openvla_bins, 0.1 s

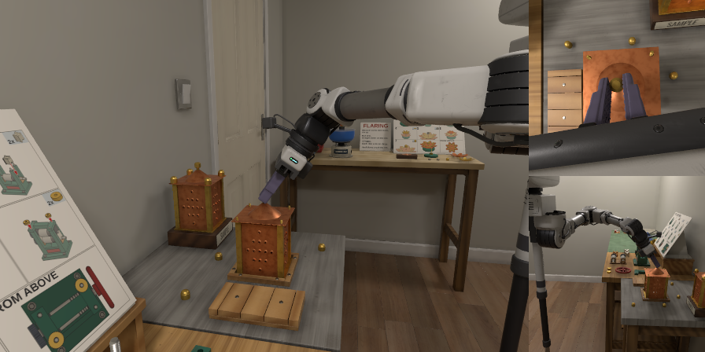R 2 42 758, -56 80 23, 8 -23 97, 16. Base. Camera 1188, -2 -97 -23

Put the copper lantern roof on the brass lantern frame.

128 128 128 128 128 128 1 128 128 128
